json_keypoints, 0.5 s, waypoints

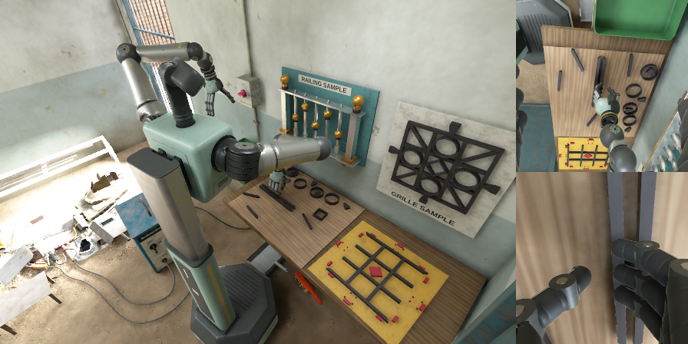R 456 -86 52, 0 0 -100, -98 22 0, 18, tips 0 -18 145, 23 17 147, 0 17 147, -23 17 147. L 444 246 488, 5 -18 -98, 98 -17 8, 126, tips 0 76 145, 23 -74 147, 0 -74 147, -23 -74 147. Base. Camera -403 -732 1058, 57 53 -63, 61 -78 -10
{"right": {"points": [457.0, -86.3, 172.2, 474.9, -90.2, 52.1, 438.1, -81.9, 52.3], "thumb": [0.0, -18.3, 144.8], "index": [23.0, 16.8, 146.9], "middle": [0.0, 17.1, 146.6], "ring": [-23.0, 16.6, 146.6]}, "left": {"points": [437.9, 267.0, 606.1, 515.8, 233.4, 494.1, 372.3, 258.4, 482.2], "thumb": [0.0, 75.7, 144.9], "index": [23.0, -74.0, 146.6], "middle": [0.0, -74.0, 146.6], "ring": [-23.0, -74.0, 146.6]}, "base": [0.0, 0.0, 0.000]}

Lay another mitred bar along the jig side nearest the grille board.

{"right": {"points": [456.8, -88.3, 170.7, 474.8, -92.0, 50.6, 437.8, -83.6, 50.8], "thumb": [0.0, -18.2, 144.9], "index": [23.0, 17.0, 146.8], "middle": [0.0, 16.7, 146.5], "ring": [-23.0, 16.9, 146.3]}, "left": {"points": [438.0, 267.0, 606.1, 515.8, 233.5, 494.0, 372.3, 258.5, 482.2]}, "base": [0.0, 0.1, 0.000]}
